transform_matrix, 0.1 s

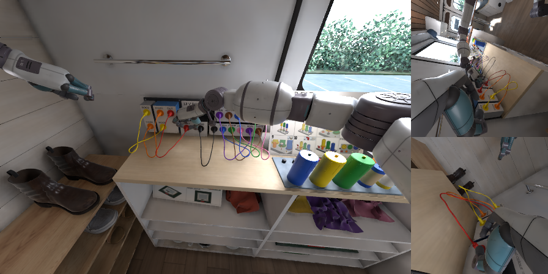R 878 99 78, 42 15 -90, 8 98 20, 11, tips 24 36 133, 26 81 135, 8 54 93. L 745 437 282, 65 -5 -76, 8 100 0, 13, tips 24 -35 133, 26 -82 135, 9 -54 93. Base. Head 0 35. Camera 263 0 454, 81 0 -58, 0 -100 0
right matrix: -0.905 0.080 0.418 0.878 0.155 0.977 0.148 0.099 -0.396 0.198 -0.896 0.078; gripper: 0.011; thumb: 0.024 0.036 0.133; index: 0.026 0.081 0.135; middle: 0.008 0.054 0.093
left matrix: -0.759 0.079 0.647 0.745 0.062 0.997 -0.049 0.437 -0.649 0.003 -0.761 0.282; gripper: 0.013; thumb: 0.024 -0.035 0.133; index: 0.026 -0.082 0.135; middle: 0.009 -0.054 0.093
base: 0.000 0.000 0.000
head: -0.002 0.619

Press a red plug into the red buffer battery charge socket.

right matrix: -0.903 0.083 0.422 0.884 0.158 0.977 0.146 0.104 -0.400 0.199 -0.895 0.066; index: 0.025 0.081 0.135; middle: 0.008 0.054 0.092
left matrix: -0.759 0.079 0.647 0.746 0.062 0.997 -0.050 0.437 -0.648 0.002 -0.761 0.281; thumb: 0.025 -0.035 0.133; middle: 0.009 -0.054 0.092
